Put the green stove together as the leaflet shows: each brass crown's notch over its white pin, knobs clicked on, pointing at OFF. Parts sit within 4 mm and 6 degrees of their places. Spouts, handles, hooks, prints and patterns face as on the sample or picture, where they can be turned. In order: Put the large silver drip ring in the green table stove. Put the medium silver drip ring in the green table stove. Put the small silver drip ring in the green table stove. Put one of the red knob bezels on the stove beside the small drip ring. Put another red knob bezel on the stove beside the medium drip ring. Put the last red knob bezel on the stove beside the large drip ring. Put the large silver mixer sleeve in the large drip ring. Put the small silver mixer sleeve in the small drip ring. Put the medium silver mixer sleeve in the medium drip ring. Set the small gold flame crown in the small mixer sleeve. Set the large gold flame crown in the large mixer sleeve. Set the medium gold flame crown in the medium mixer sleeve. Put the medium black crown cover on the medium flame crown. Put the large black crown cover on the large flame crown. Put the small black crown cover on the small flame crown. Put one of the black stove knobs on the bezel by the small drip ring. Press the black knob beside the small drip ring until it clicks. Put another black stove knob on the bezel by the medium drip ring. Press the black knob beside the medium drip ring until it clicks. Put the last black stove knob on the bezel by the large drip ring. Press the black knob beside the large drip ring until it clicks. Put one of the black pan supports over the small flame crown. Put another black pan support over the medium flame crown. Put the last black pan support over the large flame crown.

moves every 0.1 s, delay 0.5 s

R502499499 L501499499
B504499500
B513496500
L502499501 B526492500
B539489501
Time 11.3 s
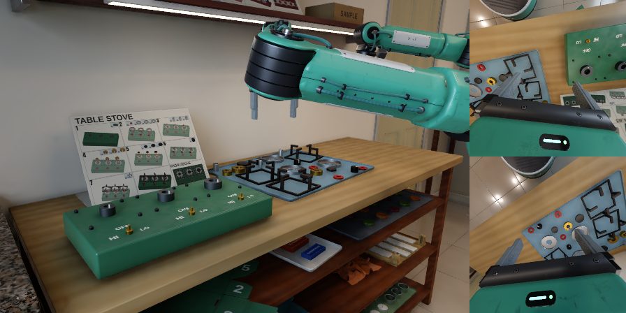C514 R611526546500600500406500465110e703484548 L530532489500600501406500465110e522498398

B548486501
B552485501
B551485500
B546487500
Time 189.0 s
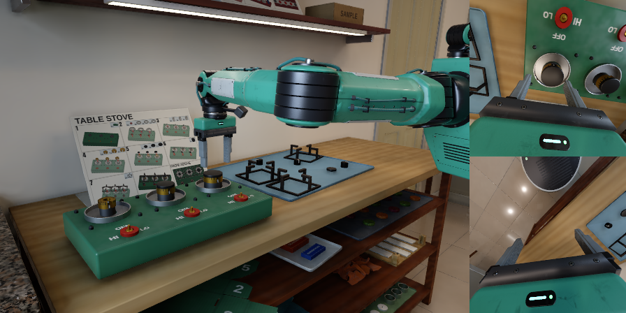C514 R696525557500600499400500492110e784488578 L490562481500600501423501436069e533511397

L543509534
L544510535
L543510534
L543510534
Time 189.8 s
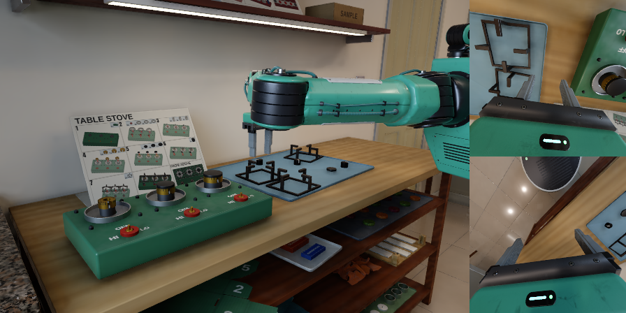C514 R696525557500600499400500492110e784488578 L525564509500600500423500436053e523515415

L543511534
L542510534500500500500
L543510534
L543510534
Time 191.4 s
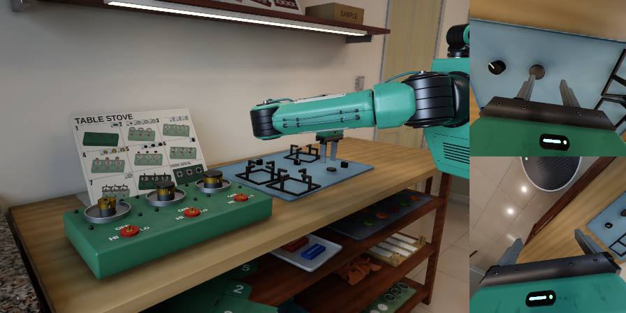C514 R696525557500600499400500492110e784488578 L594585565500600500423500436053e529537499

hold
L500503498
L499507497
L499508497501501500500
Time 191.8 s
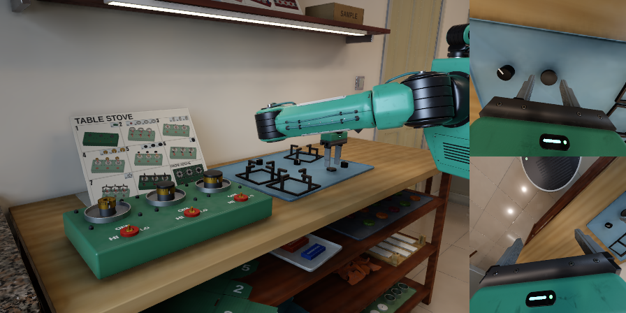C514 R696525557500600499400500492110e784488578 L598589569500600500423500436053e531539503

L500506498
L500505499500500500500
L500504499
L500502499
hold
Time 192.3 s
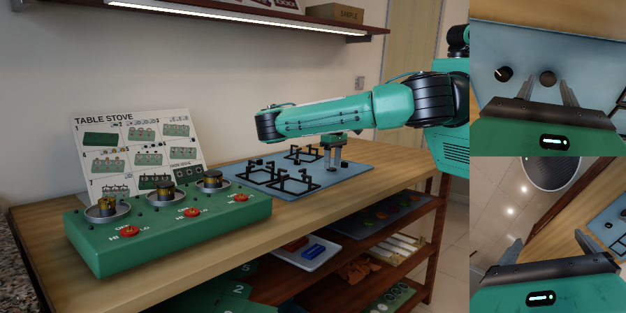C514 R696525557500600499400500492110e784488578 L597591568500600500423500436053e531540502

L500499499500500500460
L500499499500500500460
L500500499500500500460
L500500499500500500490
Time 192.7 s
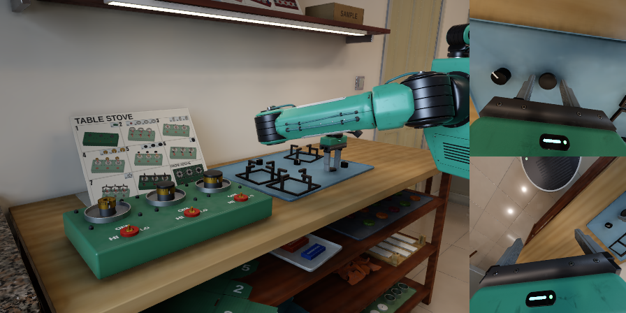C514 R696525557500600499400500492110e784488578 L597593568500600500423501437053e531541501

L500500499500500500490
L500500499500500500490
hold
hold
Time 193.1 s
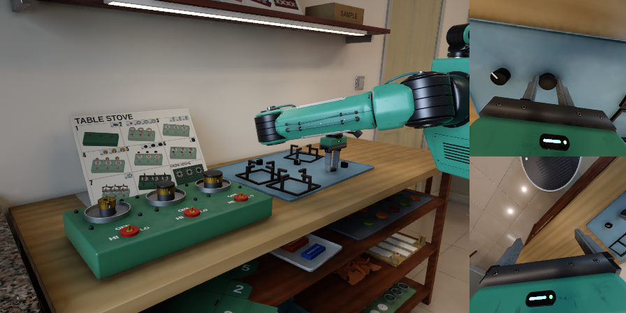C514 R696525557500600499400500492110e784488578 L597593568500600500423501437037e531541501

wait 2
L498492498
L495484495
L485475486e488485485
L475471477e482481473
L465472470
L460479466500500500500
L457485464
L457487463
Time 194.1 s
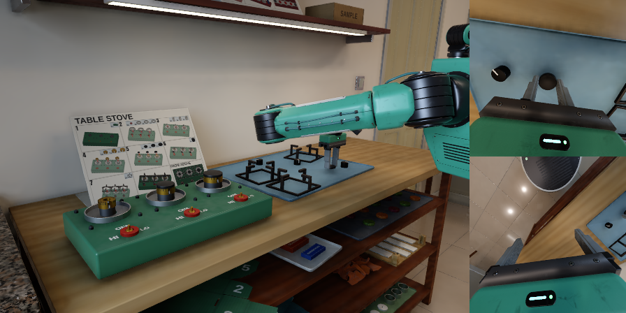C514 R696526557500600499400500492110e784488578 L596590567500600500423501437037e530540501

L457489462
L457490463
L457491464
L457491463
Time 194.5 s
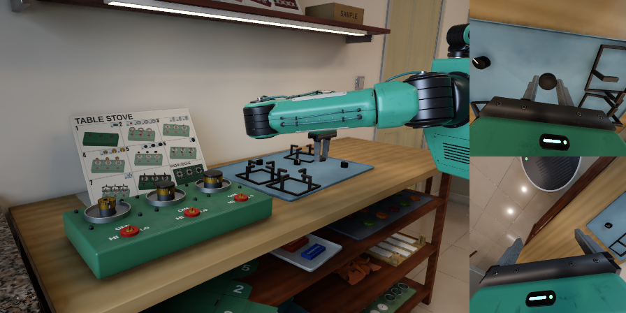C514 R696525557500600499400500492110e784489578 L581580555500600501423501437037e522533485

L458492463
L458491463
L457491463
L457491463
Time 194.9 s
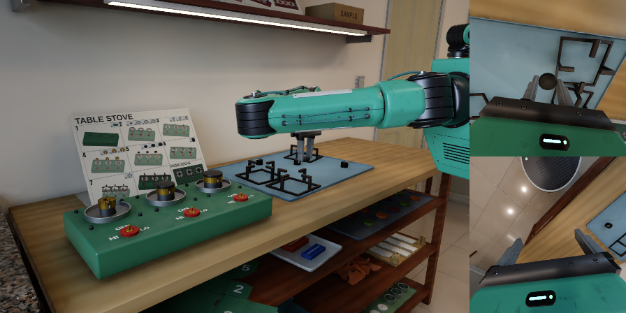C514 R696525557500600499400500492110e784489578 L562576540500600501423501437037e516528461

L457491464
L458491464
L457491463
L457491463500500500500e514491467
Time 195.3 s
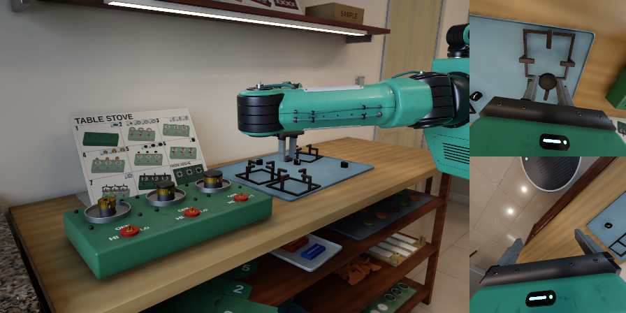C514 R696525557500600499400500492110e784489578 L544572524500600501423501437037e517522437

L458491464
L458491464
L458491463
L459490464
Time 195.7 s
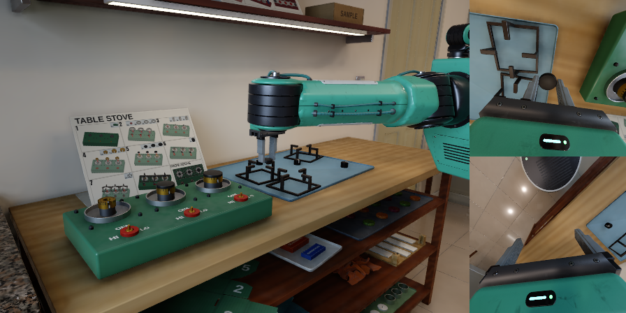C514 R696525557500600499400500492110e784489578 L526569510500600501423501437037e522516418

L458490463e509499486
L458491464
L457491463
L457490463
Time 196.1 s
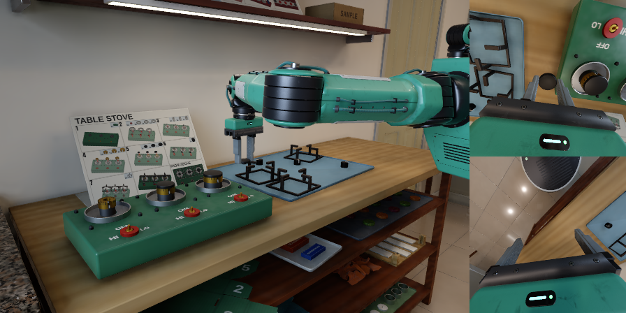C514 R696525557500600499400500492110e784488578 L507566495501600501422501437037e528512404

L458490464
L458490463
L458491464
L458491464
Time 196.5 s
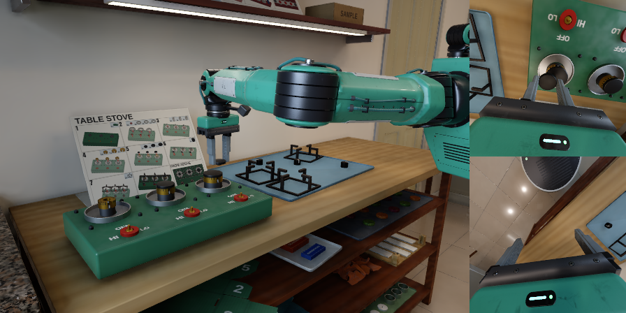C514 R696525557500600499400500492110e784488578 L489563480501600501422501437037e533511397

L458491464e491506511
L458491464
L457492464
L457494464
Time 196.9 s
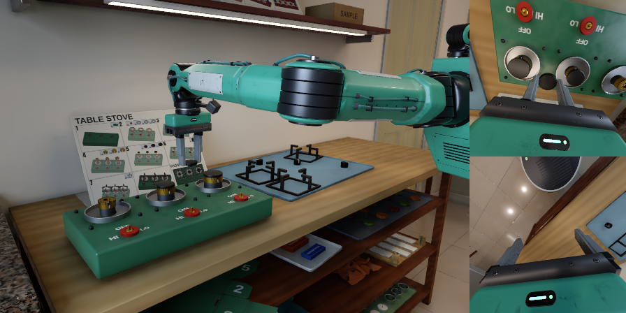C514 R696525557500600499400500492110e784488578 L471559464501600501422501437037e534510395

L457498465
L459504466
L467515472
L477524480
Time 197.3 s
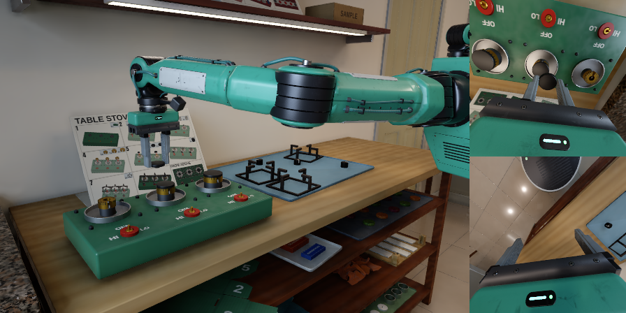C514 R696525557500600499400500492110e784488578 L452556449501600502422502437037e532511399

L488525490
L497519496
L501510499
hold
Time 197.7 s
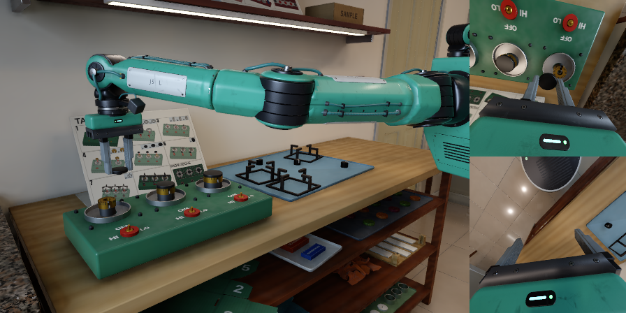C514 R696525557500600499400500492110e784488578 L435557435501600502423502437037e525513410

hold
hold
hold
hold
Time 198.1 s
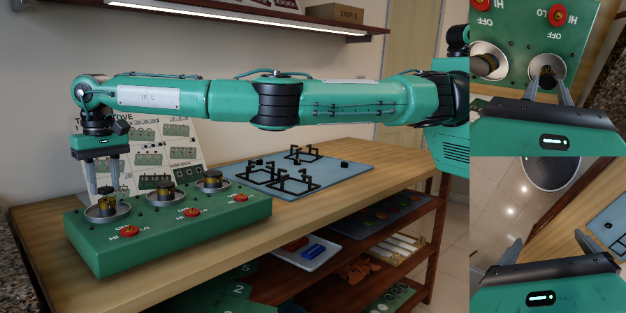C514 R696525557500600499400500492110e784488578 L430567431500600501423501437037e522515417

L502498501
hold
L502498500
hold
hold
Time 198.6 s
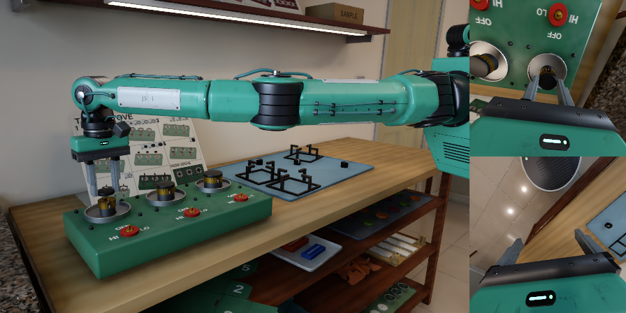C514 R696525557500600499400500492110e784488578 L430568431500600501423501437037e522515417

L502501498
L502504498499500500500
L502505498
L501505500
L501504500
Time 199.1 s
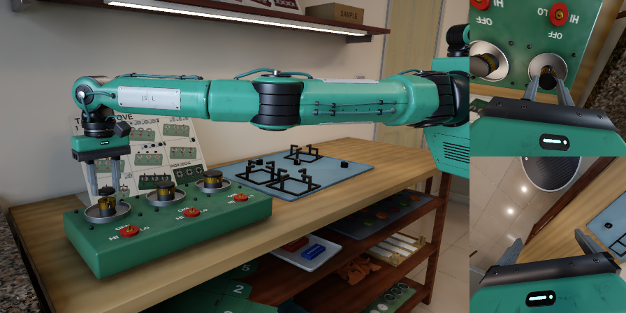C514 R696525557500600499400500492110e784488578 L430567431500600501423501437037e522515417

L502504500500500500515
L502501499
hold
hold
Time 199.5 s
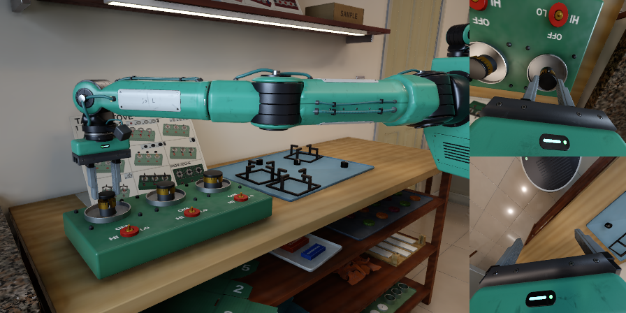C514 R696525557500600499400500492110e784488578 L430570431500600500423500437037e522515416

hold
hold
L501490500
L503481502
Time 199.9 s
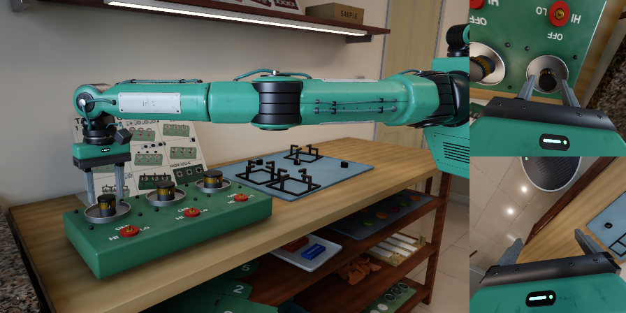C514 R696525557500600499400500492110e784488578 L430571431500600500423500437052e522515416

L508472511
L515468521
L523475535
L529485544
L531496549
L532501550
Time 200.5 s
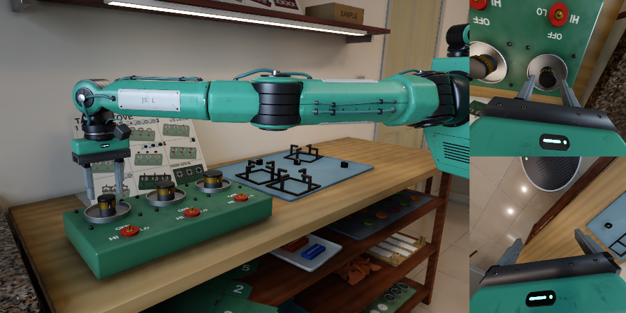C514 R696525557500600499400500492110e784488578 L430568431500600500423500437052e522515416

L532506550
L531507550e499504503
L531508550e496505508
L531507549501500500491e494506510
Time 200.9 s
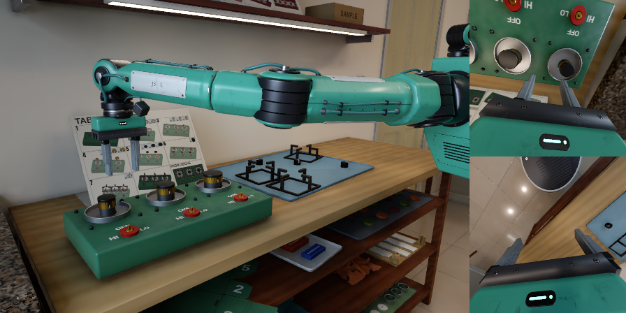C514 R696525557500600499400500492110e784488578 L438558444500600500423500437052e525513410

L532508550
L532507550
L531508549
L530507549
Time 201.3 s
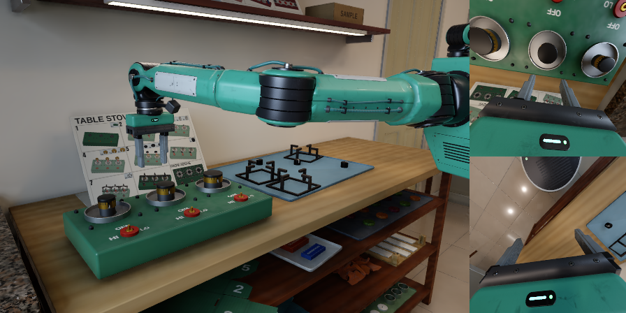C514 R696525557500600499400500492110e784488578 L451560465500600500423500437052e526513409

L531507550
L531507549
L531507549
L531507549
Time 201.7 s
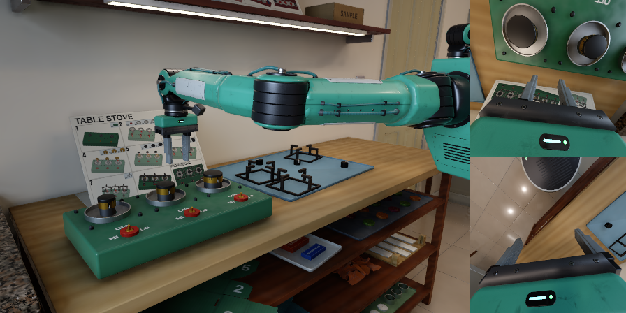C514 R696525557500600499400500492110e784489578 L464564486500600500423500437043e524515414

L531507549
L531507549
L531507548e495510538
L531507548e496508542
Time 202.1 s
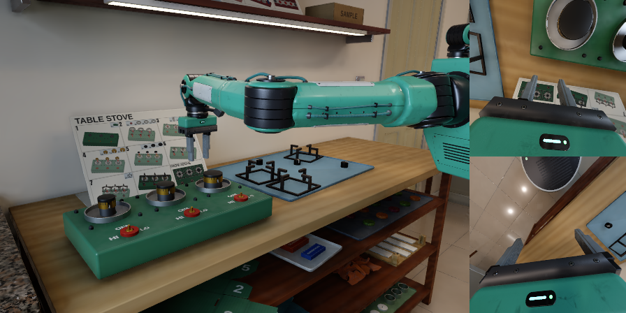C514 R696525557500600499400500492110e784489578 L476567506500600500423500437043e520518424

L531507549e498509543
L530507549e500510545
L531507549e502509548
L531507550
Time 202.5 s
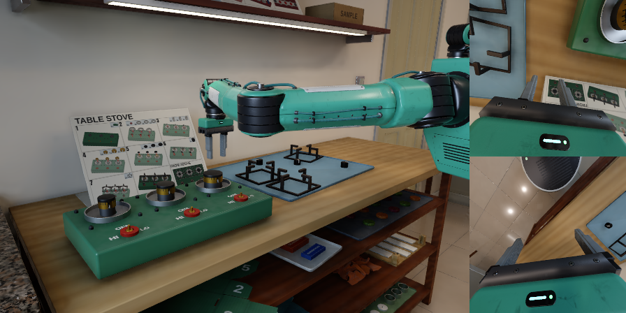C514 R696525557500600499400500492110e784488578 L489571527500600500423500437043e517523438

L531507550
L531508548
L531508549501499501500
L530509548
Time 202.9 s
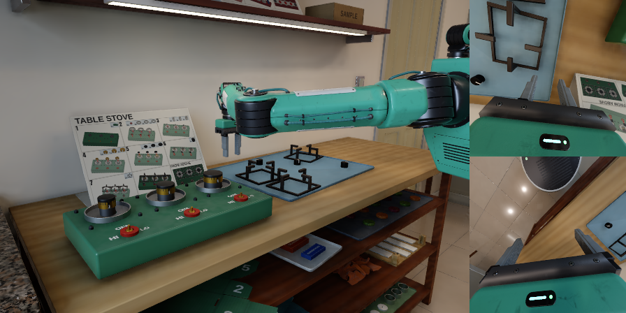C514 R696525557500600499400500492110e784489578 L502574548500600500423500437043e516526455

L529512546501500500500
L526514542
L519514529
L512512517e510503520
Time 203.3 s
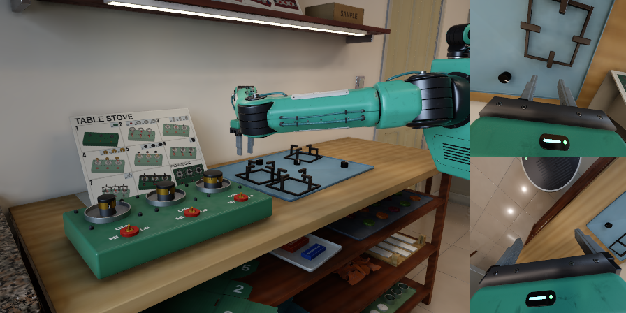C514 R696525557500600499400500492110e784489578 L514578568501600500423500437043e519530475

L505507506
hold
L500500499
hold
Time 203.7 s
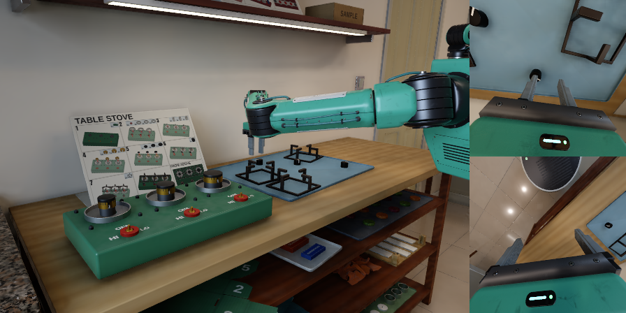C514 R696525557500600499400500492110e784489578 L526583588501600500423501436043e526534494

hold
L500503500
L499508500
L499512499
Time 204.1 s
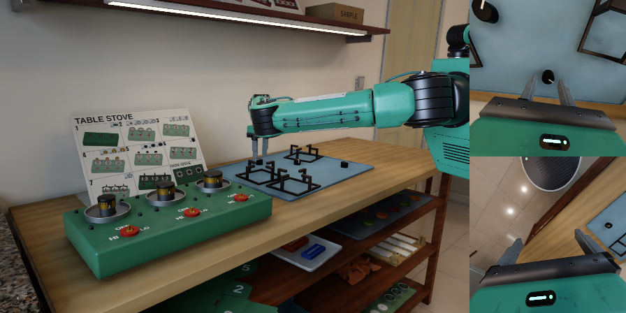C514 R696525557500600499400500492110e784488578 L529587592500600501423501436043e528534498

L500513499
L501510499
L501506499
hold
hold
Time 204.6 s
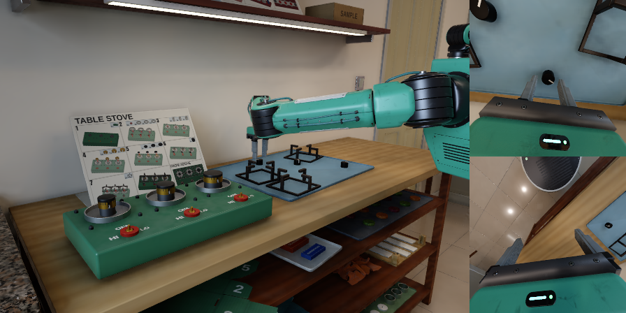C514 R696525557500600499400500492110e784488578 L529588593500600501423501436043e528535498

L501499500500500500460
L501499499500500500460
L501499499500500500471
hold
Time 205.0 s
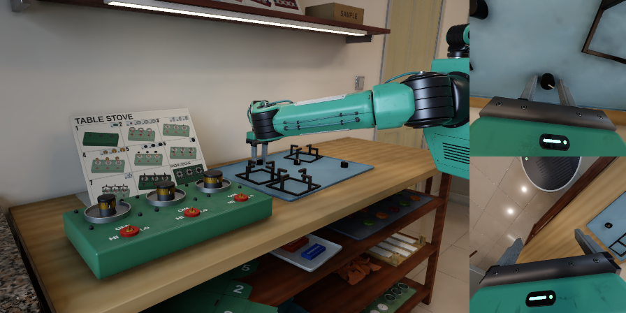C514 R696525557500600499400500492110e784488578 L529593593500600501423501436043e529537498

hold
hold
hold
hold
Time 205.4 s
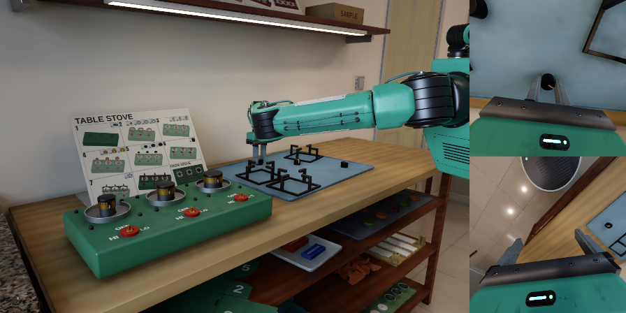C514 R696525557500600499400500492110e784488578 L529593593500600501423501436027e529537498

L500499499
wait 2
L500491499
L500481498
L498467493
L496459486500501500500
L489460472500502500500e487484477
L484468459500503500500e483485465
L479478450500505500500
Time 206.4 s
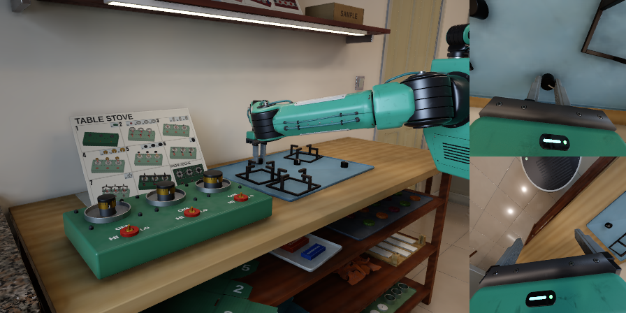C514 R696525557500600499400500492110e784488578 L528591593500600501423501436027e528537498

L478484447499507500500
L479489446499509499500
L479492446499510499500
L478494445500511500500
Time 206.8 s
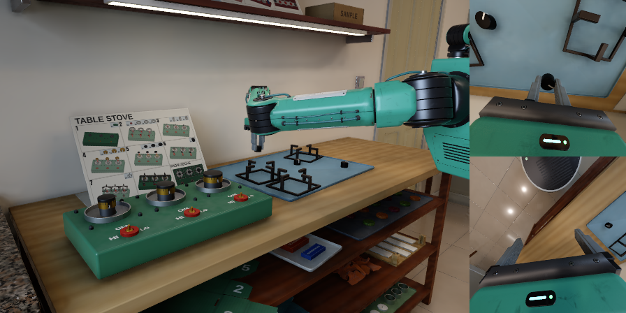C514 R696525557500600499400500492110e784488578 L525576585500600501422501438027e525531493

L478494446500511500500
L478494446499510500500
L479494447499510500500
L479494446500510500500
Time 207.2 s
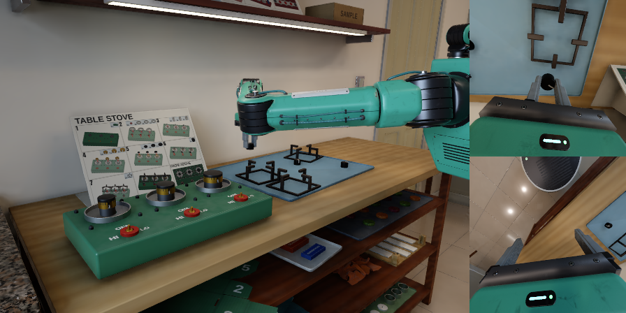C514 R696525557500600499400500492110e784489578 L516570563500600501415501447027e518528472

L479494445500511499500
L478494445500511499500
L478494447500511500500
L479494447499510500500
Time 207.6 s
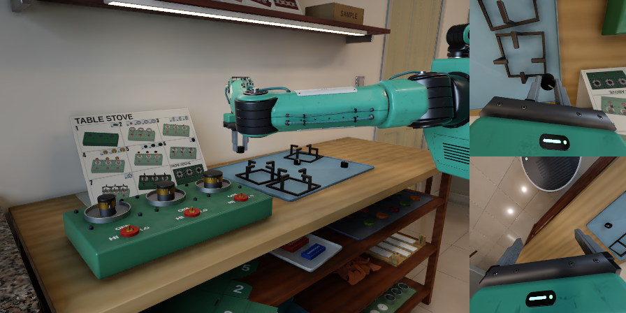C514 R696525557500600499400500492110e784489578 L506568541500600501408500460027e516525450

L479493446499510500500
L479493446500510500500
L479494446500510500500e516490464
L478494446500511500500
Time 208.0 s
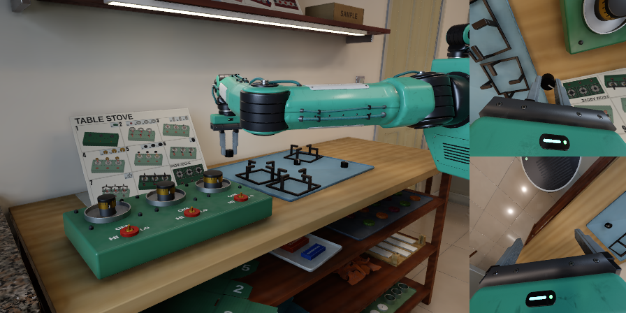C514 R696525556500600499400500492110e784489578 L497567519501600501403501475027e518520430

L478494446500511500500
L479494446499510500500
L479494446499510501500
L479494446500511500500
